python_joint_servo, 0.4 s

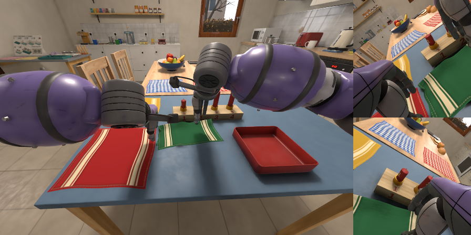R joints 135 36 -84 106 -120 92 -100, 603 -98 82, 1 0 -100, 98 -21 0, 40, tips 15 20 125, 21 74 126, 4 74 125, -13 74 121. L joints 135 38 -90 124 49 -88 88, 554 59 60, 17 0 -99, -99 0 -17, 40, tips 15 -19 125, 21 -74 125, 4 -74 125, -12 -75 122. Torso joints 200. Base. Camera 235 -4 335, 82 -4 -57, -5 -100 0
right.servo_j([2.354, 0.626, -1.458, 1.858, -2.099, 1.606, -1.745])
right.gripper.move(0.040)
right.move_thumb(0.015, 0.020, 0.125)
right.move_index(0.021, 0.074, 0.126)
right.move_middle(0.004, 0.074, 0.125)
right.move_ring(-0.013, 0.074, 0.121)
left.servo_j([2.360, 0.656, -1.574, 2.172, 0.853, -1.534, 1.530])
left.gripper.move(0.040)
left.move_thumb(0.015, -0.019, 0.125)
left.move_index(0.021, -0.074, 0.125)
left.move_middle(0.004, -0.074, 0.125)
left.move_ring(-0.012, -0.075, 0.122)
torso.move(0.200)
base.move(0.000, 0.000, 0.000)

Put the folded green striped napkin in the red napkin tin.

right.servo_j([2.361, 0.513, -1.480, 1.791, -2.114, 1.795, -1.474])
right.move_thumb(0.015, 0.019, 0.125)
left.servo_j([2.387, 0.815, -1.563, 2.218, 0.930, -1.475, 1.431])
